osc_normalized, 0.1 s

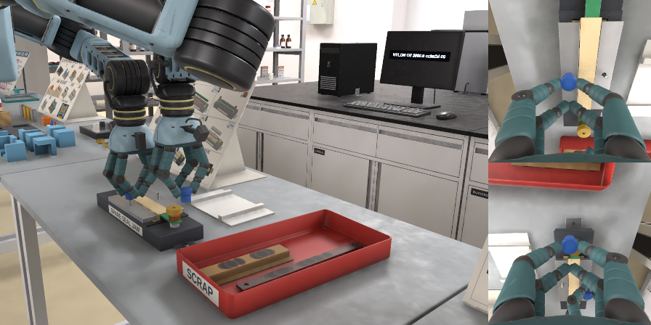R 363 -131 960, 0 0 -100, -100 1 0, 18, tips 18 -16 130, 19 17 131, -19 7 127, -19 -6 127. L 322 -21 932, 0 1 -100, 100 -1 0, 17, tips 19 15 132, 19 -18 132, -19 -7 128, -19 6 128. Base. Camera -53 -843 1232, 60 75 -27, 78 -62 0

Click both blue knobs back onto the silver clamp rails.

[0.000, 0.000, 0.000, 0.000, 0.000, 0.000, 0.95, 0.000, 0.000, 0.000, 0.000, 0.000, 0.000, 0.000, 0.000, 0.000, 0.000, 0.000, 0.000, 0.000, 0.002, -0.010, 0.000, 0.000, 0.000, 0.95, 0.000, 0.000, 0.000, 0.000, 0.000, 0.000, 0.000, 0.000, 0.000, 0.000, 0.000, 0.000, 0.000, 0.000, 0.000]
